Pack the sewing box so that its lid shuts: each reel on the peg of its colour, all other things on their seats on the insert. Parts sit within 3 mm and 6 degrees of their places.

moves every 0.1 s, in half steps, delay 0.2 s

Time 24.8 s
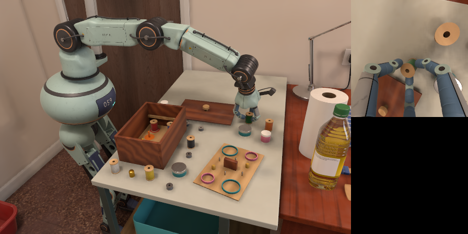C531 R562649488520593532450538422029t500476647i518510647m480511647e473566501

R500468500t500511496i487493494m513493494
R498436498500498500500t500509497m511494495
R483414492500488500500
R464412485498474500500m511494495
R442424476498460500500
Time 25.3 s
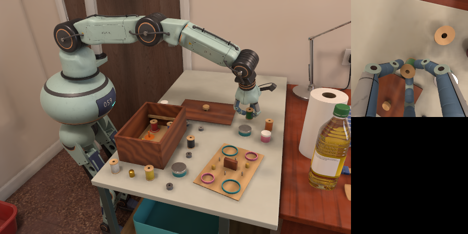C531 R562642488520593532450538422025t500479646i516509646m482510646e473560501

R423444469498448500500
R412462464498440502500
R410476464496436503500
R408486463496434501500
R406490463496434501500
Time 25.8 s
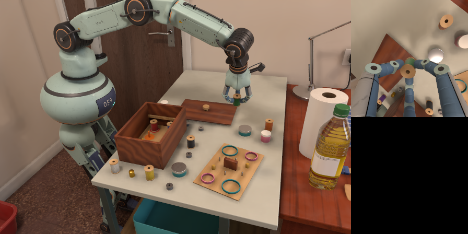C531 R545624482507593535484536408025t500479646i516509646m482510646e467542498

R404492461496434501500
R406492463496436501500
R408490465498436500500
R406490465498434500500
R408492465496436501500
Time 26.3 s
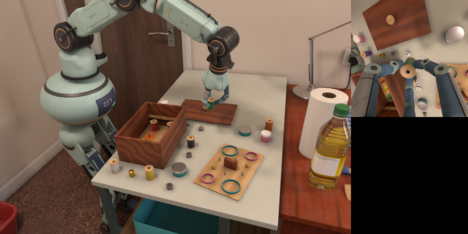C531 R519621471488595530539533414025t500479646i516509646m482510646e459529495

R408492465496436501500
R406490463498434498500
R404490463498434498500
R406490463498436498500
R408490465498436498500
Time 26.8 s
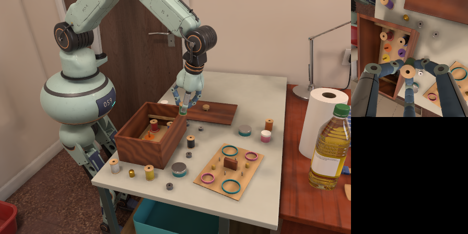C531 R493618461475595516582530451025t500479646i516509646m481510646e449515495

R406492463498436498500
R404494463498436498500
R408500465498438498500
R415506468500442498500
R438516476500458500500
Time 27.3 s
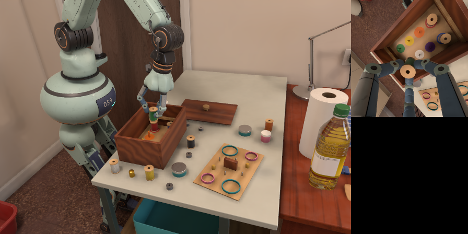C531 R470616452473596501596527499025t500479646i516509646m481510646e436502498

R462522485500474500500
R483518494i489493494m512495495
hold
R500500500498500502500
hold
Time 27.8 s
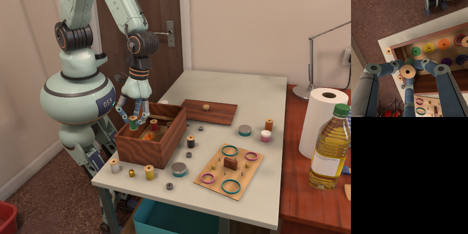C531 R453620445476597491589526537025t500479646i516509646m482510646e429498497

hold
R496520501501500496500
R492544501505500491500
R492564501
R496574501
